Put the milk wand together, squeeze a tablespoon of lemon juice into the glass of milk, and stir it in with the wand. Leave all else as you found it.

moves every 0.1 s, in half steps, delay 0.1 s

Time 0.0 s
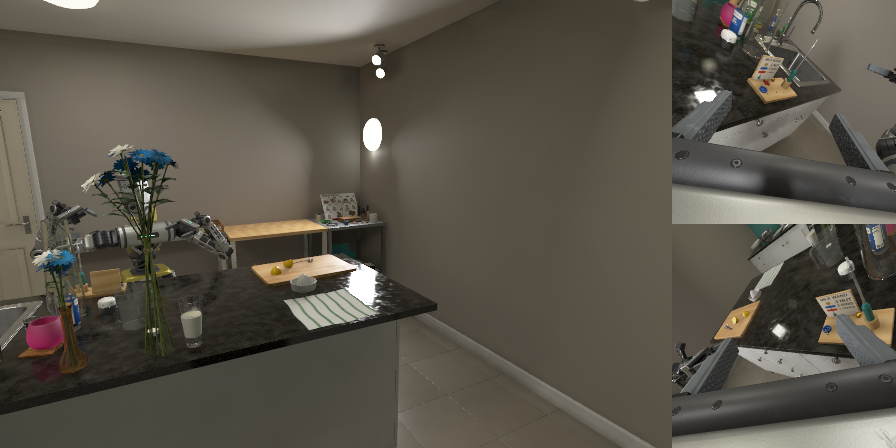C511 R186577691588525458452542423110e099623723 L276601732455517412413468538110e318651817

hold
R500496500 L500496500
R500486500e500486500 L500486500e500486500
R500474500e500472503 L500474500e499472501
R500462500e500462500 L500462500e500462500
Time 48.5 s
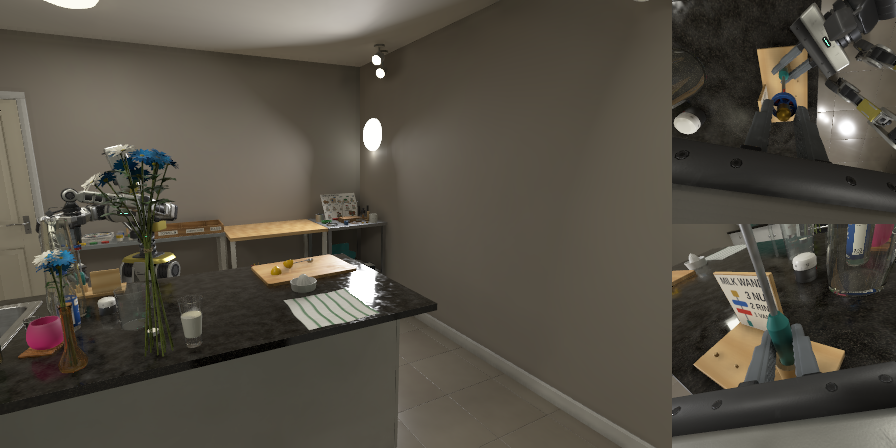C511 R212636640585524454452500412019e123584709 L209593642500600500477500597025e260555690

L500500500500398500500
L500500500500398500500
L500500500500396500500
L500500500500396500500
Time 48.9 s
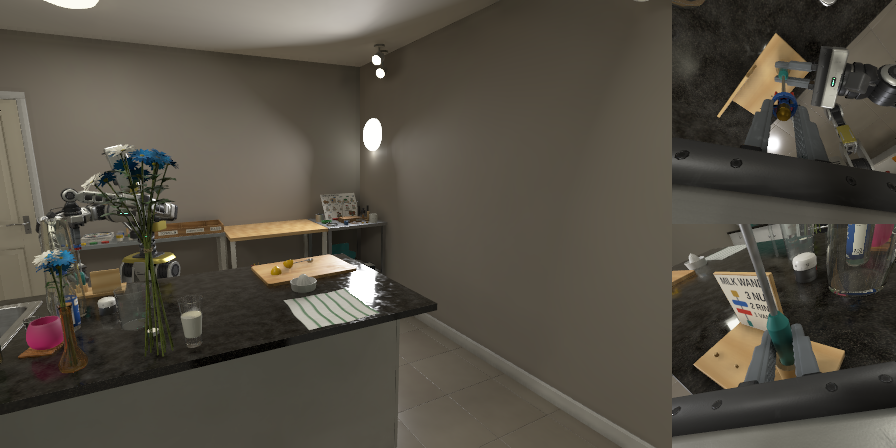C511 R212636640585524454452500412019e123584709 L209594642500600500415500553025e260554690

L500500500500396500500
L500500500500396500500
L500500500500398500500
L500500500500398500500
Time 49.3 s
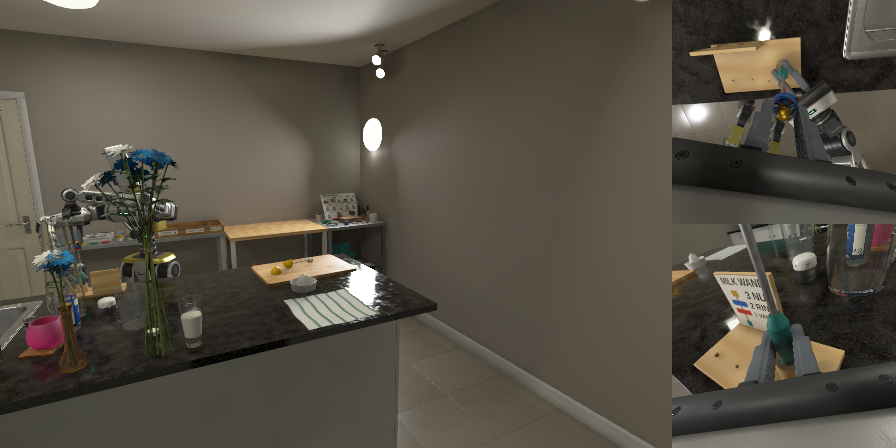C511 R212636640585524454452500412019e123584709 L209593642500600500403500477025e260553690

L500500500500396500500e499488504
L500500500501396499500
L500498500501396499500
L500500500500396500500
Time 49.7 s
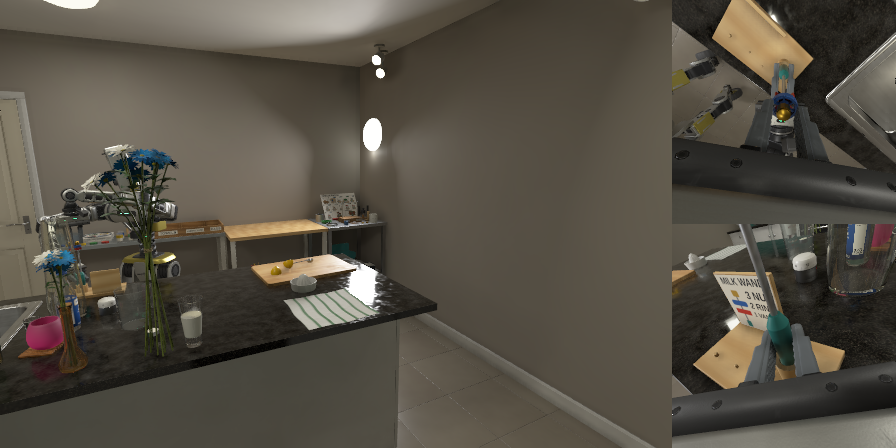C511 R212636640585524454452500412019e123584709 L209593642500600500456500410025e259551691

L500500500500398500500
L500500500500398500500
L500500500500396500500
L500500500500420500500
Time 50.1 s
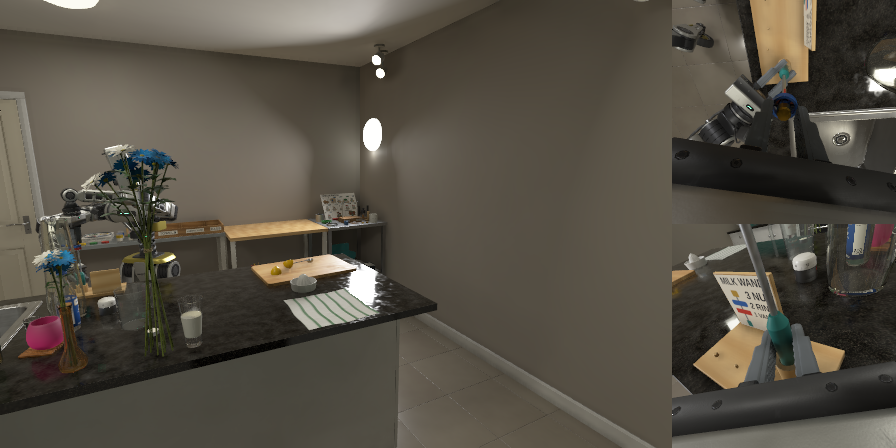C511 R212636640585524454452500412019e123584709 L209593641500600500523500403025e260550691

L500500500500462500500
hold
hold
L500500500500500500475
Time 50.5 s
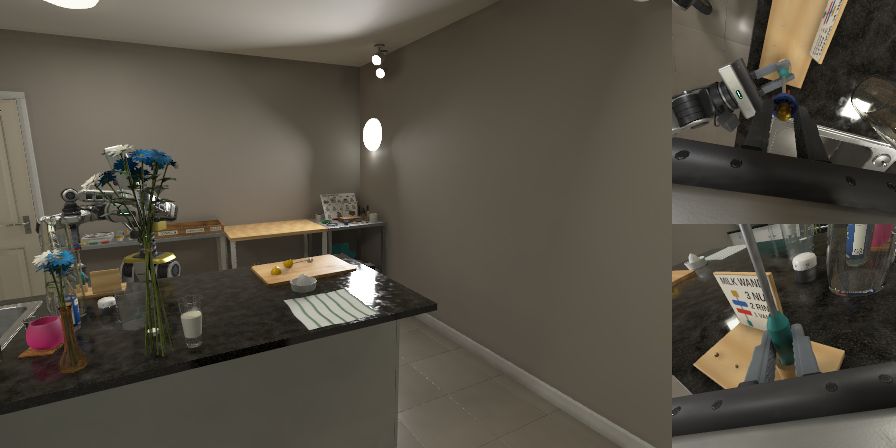C511 R212636640585524454452500412019e123584709 L209593641500600500548500412025e260549692

hold
hold
hold
L500500500500508500500
L500500500500544500500
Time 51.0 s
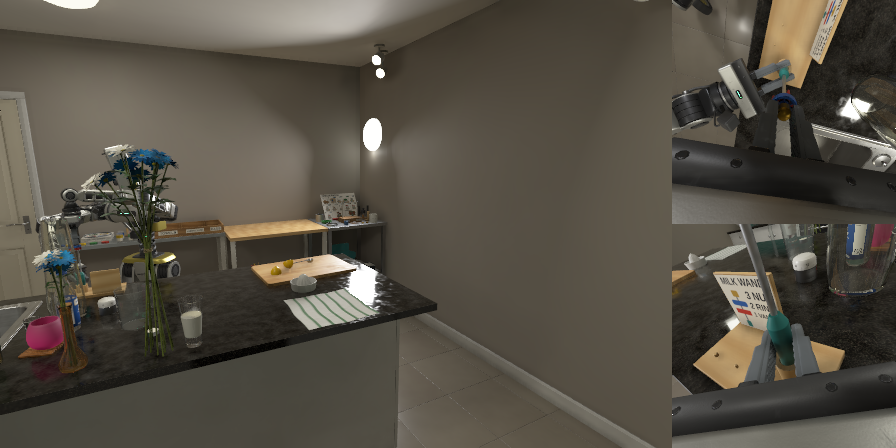C511 R212636640585524454452500412019e123584709 L209593641500600500548500412015e260549692

L500500500500582500500
L500500500500600500500
L500500500500604500500
L500500500500604500500
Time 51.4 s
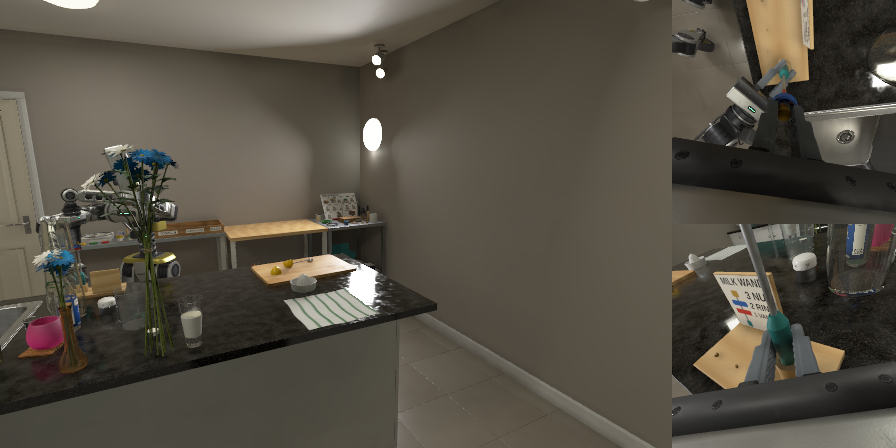C511 R212636640585524454452500412019e123584709 L209593641500600500498500400015e260550691

L500500500500602500500
L500500500500602500500
L500500500499604501500
L500500500499604501500
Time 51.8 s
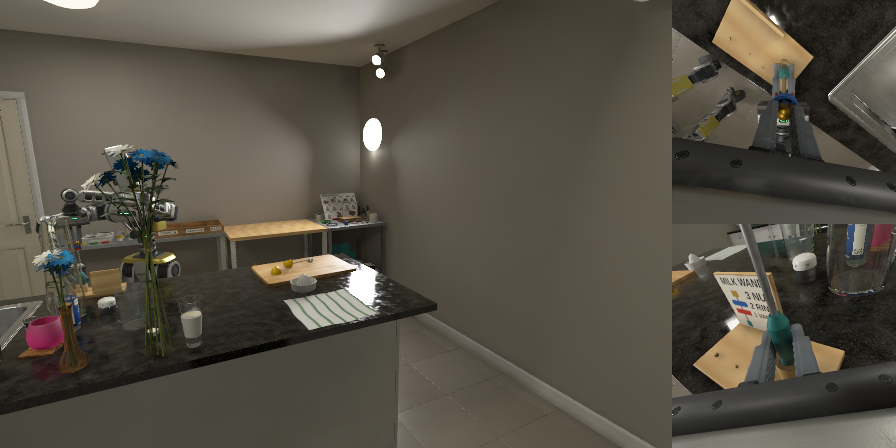C511 R212636640585524454452500412019e123584709 L209593642500600500428500431015e260552691

L500500500500604500500
L500500500500604500500
L500500500499604501500
L500500500499602501500
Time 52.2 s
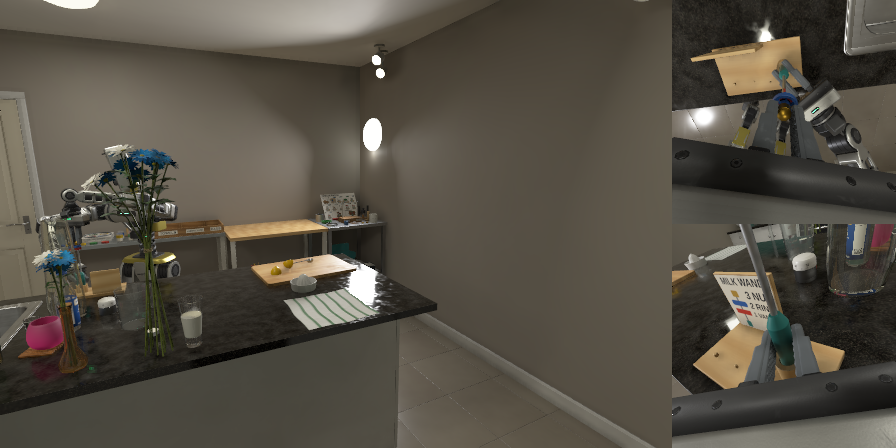C511 R212636640585524454452500412019e123584709 L209594642500600500401500512015e260554690

L500500500500602500500
L499500499500604500500
L499500499500604500500
L500500500500604500500e500498500
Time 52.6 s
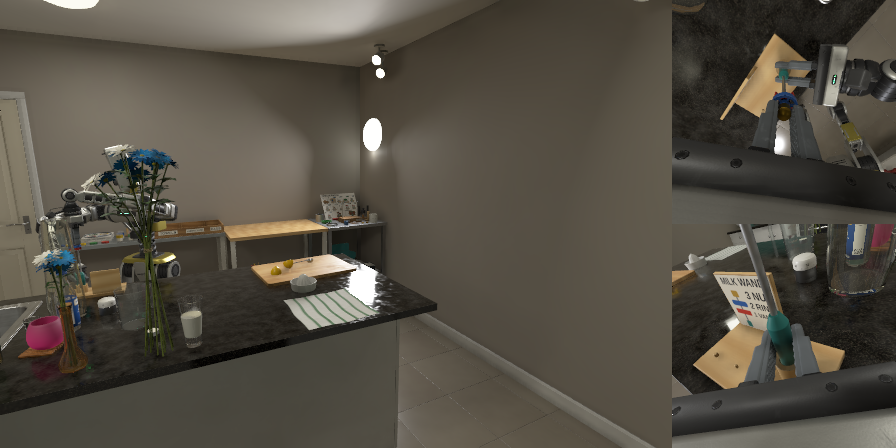C511 R212636640585524454452500412019e123584709 L209594641500600500431500572015e260555690

L500500500500604500500
L500502500499604501500
L500502500500602500500
L500502500500602500500
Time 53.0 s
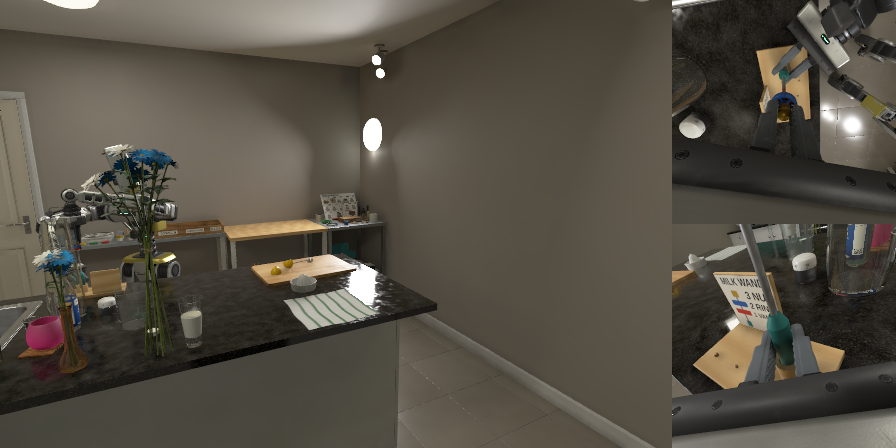C511 R212636640585524454452500412019e123584709 L209594641500600500503500600015e260555690

L500502500500604500500
L500502500500604500500
L500502500500604500500
L500502500500604500500
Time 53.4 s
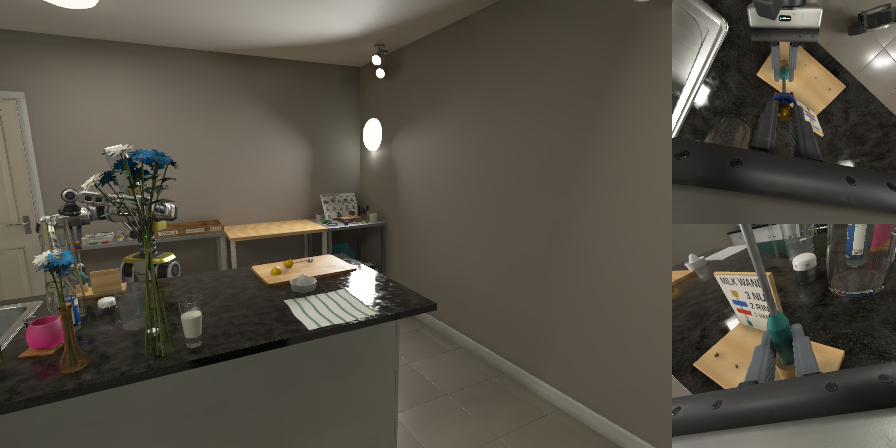C511 R212636640585524454452500412019e123584709 L209594642500600500572500569015e260556689

L500502500500604500500
L500502500500604500500
L500502500500602500500
L500502500500602500500
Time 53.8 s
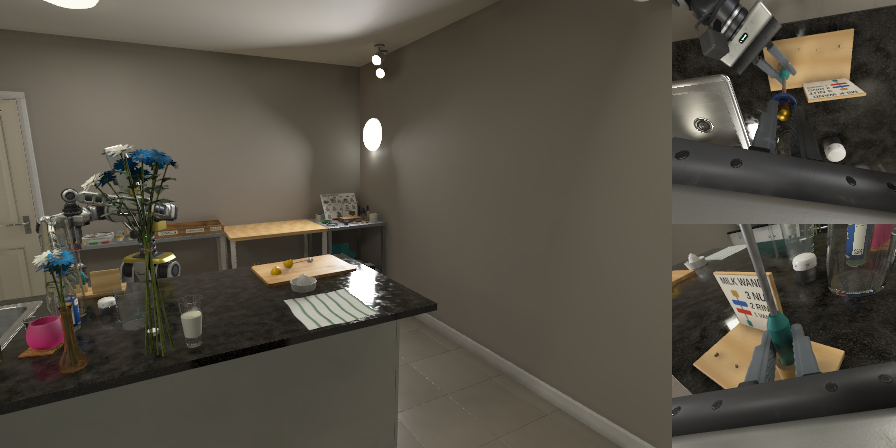C511 R212636640585524454452500412019e123584709 L209594642500600500600500497015e260557689

L500502500500596500500
L499502499500560500500
L499502499500522500500
hold
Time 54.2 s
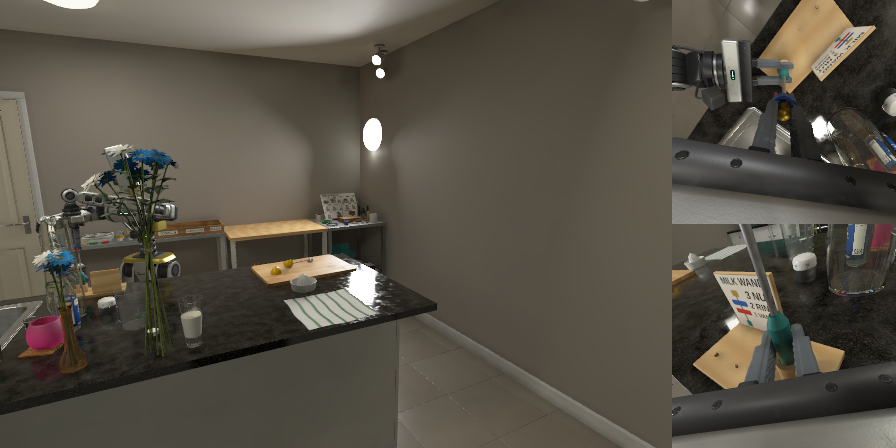C511 R212636640585524454452500412019e123584709 L209594642500600500579500438015e260558689

hold
L500502500501498501510
L500502500501498501509
hold
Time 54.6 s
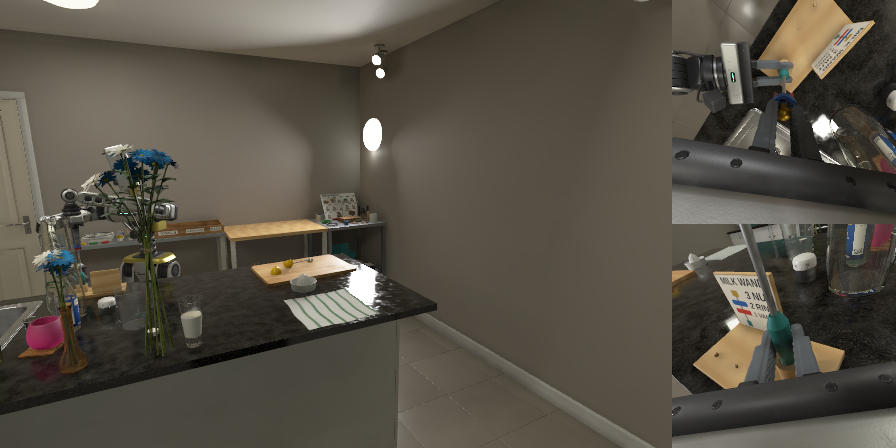C511 R212636640585524454452500412019e123584709 L209594642500600500577500437025e260558689

hold
L500498500499492501500
L500498500499456499500
L500498500500418500500
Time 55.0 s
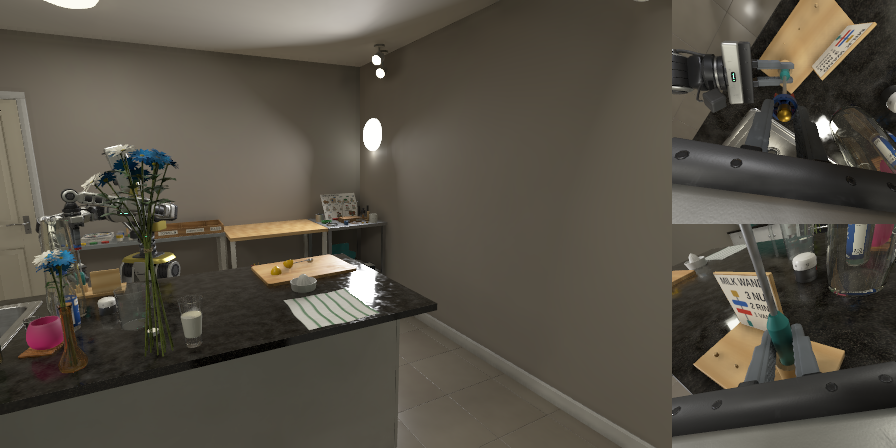C511 R212636640585524454452500412019e123584709 L209594642500600500579500439024e260558689

L500500500500400500500
L500500500500398500500
L500500500500398500500
L500500500500396500500
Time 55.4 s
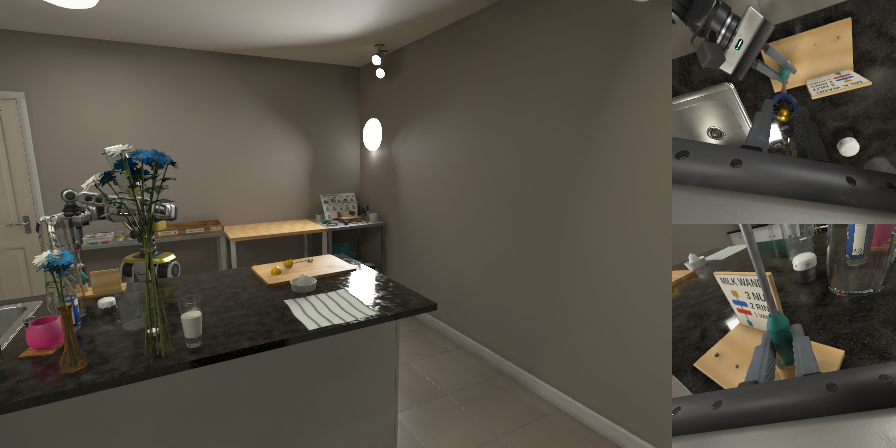C511 R212636640585524454452500412019e123584709 L209594641500600500599500513024e260557689

L500500500500396500500e500490503
L500500500500396500500
L500500500500396500500
L500500500500398500500
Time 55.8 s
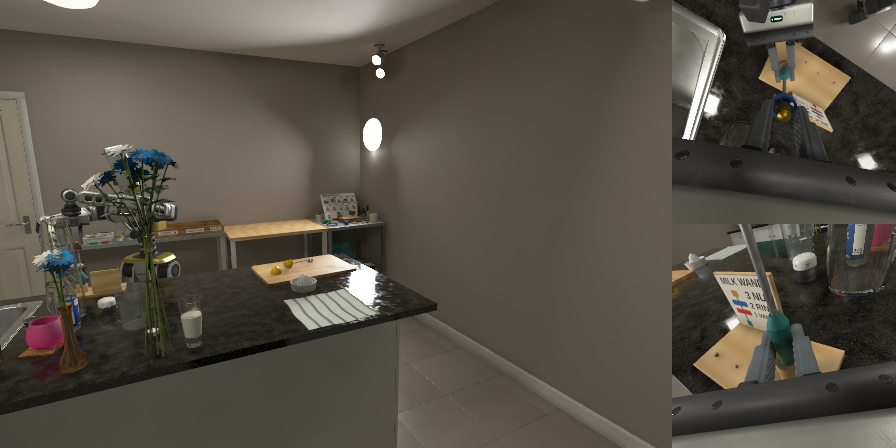C511 R212636640585524454452500412019e123584709 L209594641500600499568500573024e260556689

L500500500501398501500
L500500500501396501500
L500500500500396500500
L500500500500396500500
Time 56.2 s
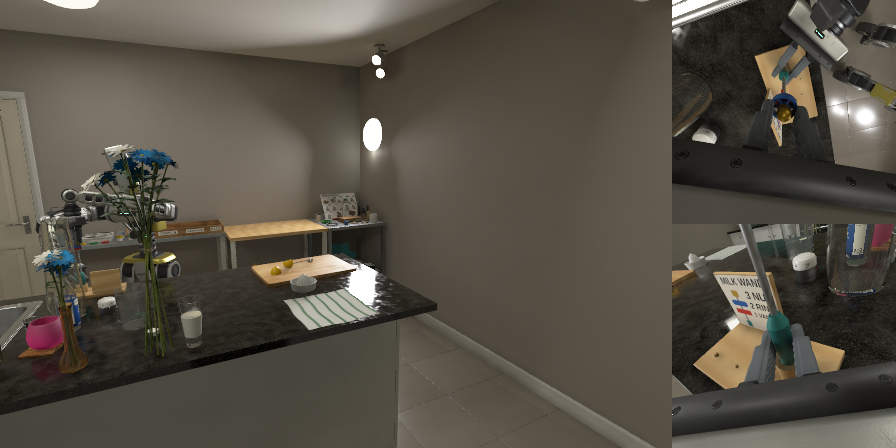C511 R212636640585524454452500412019e123584709 L209594641500600500487500599024e260555690

L500500500500396500500
L500500500501398499500
L500500500501398499500
L500500500500396500500
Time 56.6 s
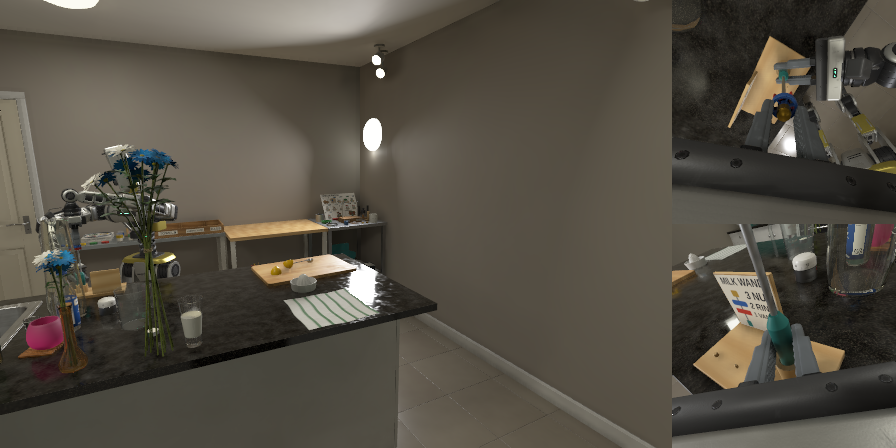C511 R212636640585524454452500412019e123584709 L209594641500600500421500561024e260554690

L500500500500396500500
L500500500500396500500
L500500500500396500500
L500500500500398500500
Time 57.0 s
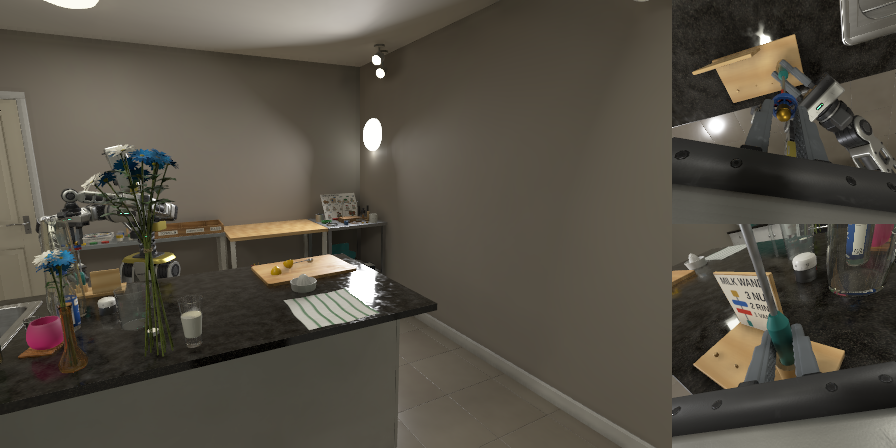C511 R212636640585524454452500412019e123584709 L209594641500600500400500497024e260554690

L500500500501398499500e496486504
L500500500501396499500
L500498500500396500500
L499500501500398500500
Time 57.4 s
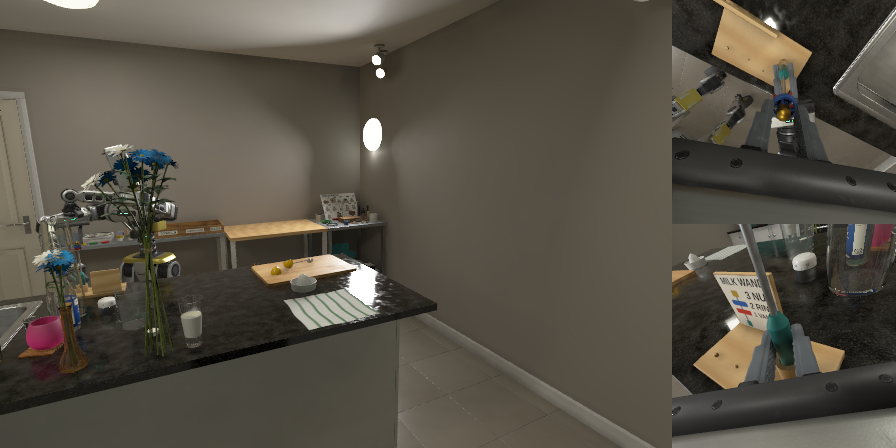C511 R212636640585524454452500412019e123584709 L209594641500600500432500427024e260551691

L500500500500396500500
L500500500500396500500
L500500500500398500500
L500500500500404500500
